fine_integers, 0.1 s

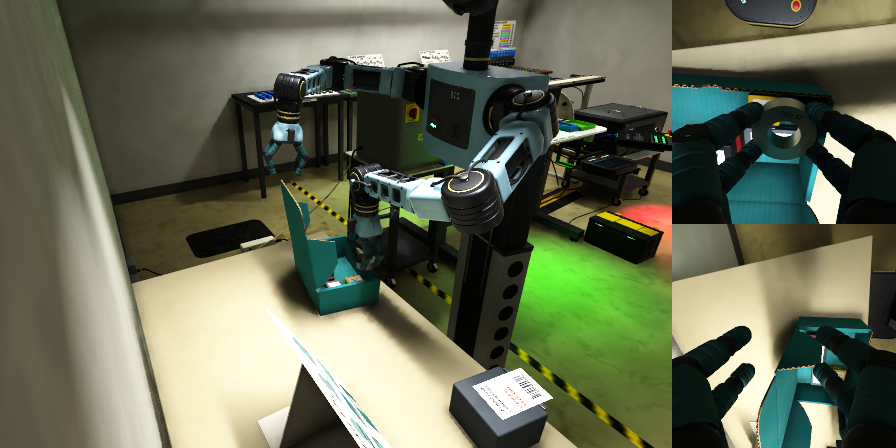R 515 -178 289, 14 0 -99, -99 0 -14, 52, tips 19 -34 131, 19 34 131, -19 35 131, -19 -35 131. L 371 77 111, -1 1 -100, -7 100 1, 32, tips 20 24 130, 19 -24 130, -19 -25 131, -19 25 130. Base. Camera 748 928 689, -29 -84 -46, -94 33 -1
51518,-17791,28878,-21528,21449,-1499,5178,1887,-3402,13094,1857,3395,13097,-1857,3454,13073,-1857,-3481,13122,37115,7707,11064,1074,-31334,-133,3199,1978,2418,12954,1857,-2402,13022,-1857,-2520,13059,-1857,2548,13037,0,0,0

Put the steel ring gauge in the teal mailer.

51516,-17803,28861,-21514,21462,-1500,5206,1891,-3421,13096,1857,3433,13100,-1857,3490,13076,-1857,-3469,13160,38653,155,11009,254,-31427,0,1701,1808,283,12189,1857,880,11432,-1857,944,11374,-1857,-923,11447,-2,4,-1
